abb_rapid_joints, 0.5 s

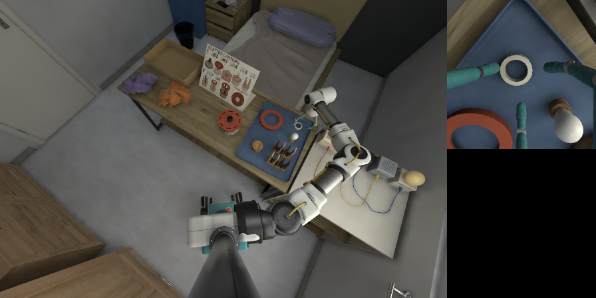R joints 87 65 -94 73 90 -79 -151, 587 -592 840, 0 0 -100, -93 36 0, 72, tips 0 -42 199, 37 21 200, -37 21 200. Torso joints 335. Base. Camera 75 -17 1834, 36 -3 -93, -10 -100 -1
MoveAbsJ [86.5,65.2,-94.3,73.4,89.9,-79.5,-150.6], vmax, fine, tool0;
g_MoveTo 71.9;
Set_thumb [0.0,-42.4,199.4];
Set_index [36.8,21.1,199.9];
Set_middle [-36.7,20.9,199.8];
Set_torso [334.6];
Set_base [0.0,0.0,0.0];

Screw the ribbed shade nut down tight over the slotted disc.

MoveAbsJ [83.3,62.4,-94.3,68.9,90.0,-76.3,-152.2], vmax, fine, tool0;
g_MoveTo 62.6;
Set_thumb [0.0,-39.2,199.4];
Set_index [34.1,19.9,199.9];
Set_middle [-34.0,19.7,199.8];
Set_base [0.0,-0.1,0.0];
